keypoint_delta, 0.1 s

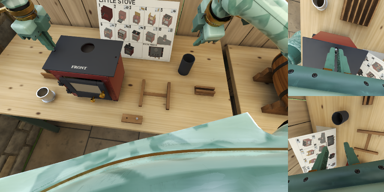R 188 343 409, -4 91 42, 10 42 -90, 40. L -360 384 408, -1 100 0, 13 0 99, 8. Base. Head -14 64. Camera 655, 0 90 44, 100 0 0

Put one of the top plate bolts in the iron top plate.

R500500500 L500506500499500491501501508 B500500500
